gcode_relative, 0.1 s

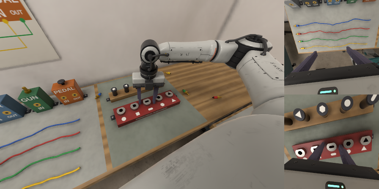R 422 -215 41, 0 0 -100, -41 -91 0, 62. L 365 474 282, 0 0 -100, 0 -100 0, 128. Base. Head -28 46. Camera 141 -38 438, 61 -32 -72, -47 -88 0

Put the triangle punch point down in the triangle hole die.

T1 G91 G1 X1.6 Y0.9 Z12.5 A0.0 B0.0 C-0.2 S52.4
